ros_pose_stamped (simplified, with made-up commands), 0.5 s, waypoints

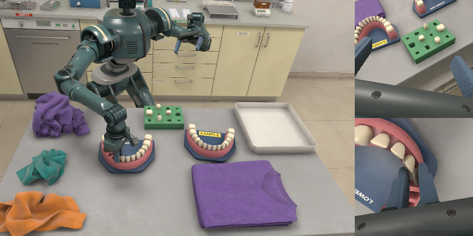R 516 -509 65, -1 0 -100, 31 -95 0, 14. L 372 73 276, 36 -82 -44, -90 -18 -39, 110. Base. Camera 1112 -986 870, -45 64 -62, 77 63 8
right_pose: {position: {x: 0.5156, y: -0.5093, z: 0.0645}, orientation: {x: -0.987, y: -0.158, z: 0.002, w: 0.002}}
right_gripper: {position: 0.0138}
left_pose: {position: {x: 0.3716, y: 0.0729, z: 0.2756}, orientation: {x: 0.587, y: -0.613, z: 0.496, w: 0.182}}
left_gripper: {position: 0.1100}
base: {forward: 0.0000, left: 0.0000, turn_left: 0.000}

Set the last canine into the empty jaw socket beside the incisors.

right_pose: {position: {x: 0.5161, y: -0.5088, z: 0.0664}, orientation: {x: -0.987, y: -0.159, z: 0.002, w: 0.003}}
right_gripper: {position: 0.0288}
left_pose: {position: {x: 0.3719, y: 0.0729, z: 0.2754}, orientation: {x: 0.588, y: -0.613, z: 0.495, w: 0.182}}
base: {forward: 0.0002, left: -0.0001, turn_left: 0.001}
